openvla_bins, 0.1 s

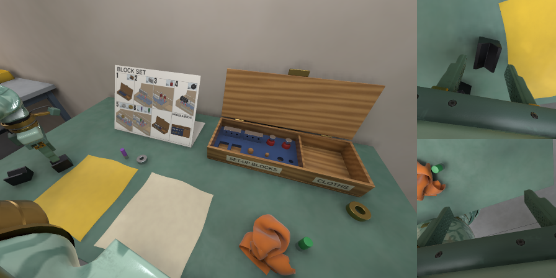R 352 182 158, 0 73 68, 90 30 -32, 110. L -569 52 549, 0 74 67, 72 46 -51, 60. Base. Head 26 43. Camera 1349, 0 -73 -68

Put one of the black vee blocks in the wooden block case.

128 128 128 128 128 128 255 128 133 132 128 127 129 132 128 128 128 128 128
